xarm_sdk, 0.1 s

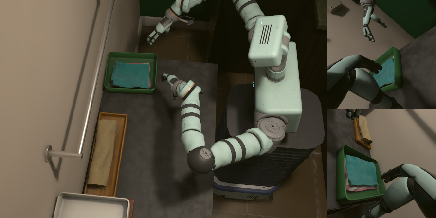R 546 -249 151, 26 3 -96, 68 71 21, 79, tips 13 -7 104, 18 85 106, 3 85 105. L 472 2 142, 22 -9 -97, -52 84 -19, 79, tips 13 7 104, 18 -85 106, 3 -85 105. Base. Camera 445 797 1471, 3 -46 -89, -100 -9 2
right.set_servo_cartesian([546.3, -249.0, 151.2, 167.8, 9.3, 134.3])
right.set_gripper_position(833)
right.move_thumb(12.6, -6.6, 104.4)
right.move_index(17.7, 84.6, 105.7)
right.move_middle(3.3, 85.3, 105.3)
left.set_servo_cartesian([471.9, 1.5, 142.1, -168.9, 8.1, -146.8])
left.set_gripper_position(838)
left.move_thumb(12.8, 6.9, 104.4)
left.move_index(17.8, -85.0, 105.6)
left.move_middle(3.3, -85.3, 105.3)
base.move(0.0, 0.0, 0.0)

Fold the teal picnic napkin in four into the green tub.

right.set_servo_cartesian([519.7, -254.5, 151.5, 167.9, 6.9, 129.4])
right.set_gripper_position(832)
right.move_thumb(12.6, -6.6, 104.6)
right.move_index(17.7, 85.0, 105.7)
right.move_middle(3.4, 85.5, 105.3)
left.set_servo_cartesian([458.0, 19.3, 141.8, -168.5, 6.8, -142.9])
left.set_gripper_position(839)
left.move_index(17.7, -84.5, 105.9)
left.move_middle(3.3, -85.5, 105.3)
base.move(0.2, 0.0, 0.0)
